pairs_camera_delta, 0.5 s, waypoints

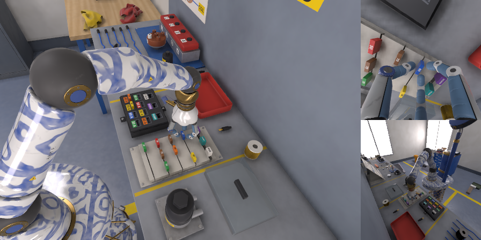R 12 46 776, -4 63 77, 93 -27 27, 28, tips 0 -22 147, 19 11 146, -19 11 146. Camera 677, 5 -63 -77

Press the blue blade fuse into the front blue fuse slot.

position x=+0 y=+3 z=+3 grip=-17 thumb thumb_x=+0 thumb_y=+12 thumb_z=+0 index index_x=-5 index_y=-3 index_z=+0 middle middle_x=+7 middle_y=-4 middle_z=+0
